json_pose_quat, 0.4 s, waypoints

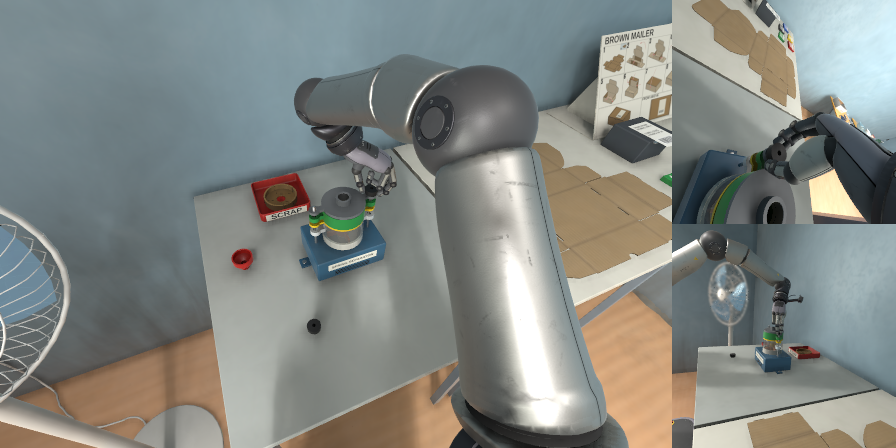R 530 -273 171, 0 -1 -100, -50 -86 1, 19, tips 12 22 104, 20 54 105, 5 55 105, -9 36 47. Base. Head -22 48. Camera 125 -31 581, 62 -26 -74, -38 -92 0
{"arm": {"position": [0.530, -0.273, 0.171], "rotation": [0.005, 0.966, -0.260, 0.002], "gripper": 0.019, "thumb": [0.012, 0.022, 0.104], "index": [0.020, 0.054, 0.105], "middle": [0.005, 0.055, 0.105], "ring": [-0.009, 0.036, 0.047]}, "base": [0.000, 0.000, 0.000], "head": [-0.390, 0.832]}

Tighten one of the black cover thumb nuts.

{"arm": {"position": [0.529, -0.273, 0.170], "rotation": [0.004, 0.951, -0.310, 0.001], "gripper": 0.004, "thumb": [0.015, 0.042, 0.098], "index": [0.018, 0.045, 0.102], "middle": [0.004, 0.046, 0.102], "ring": [-0.009, 0.037, 0.047]}, "head": [-0.388, 0.832]}
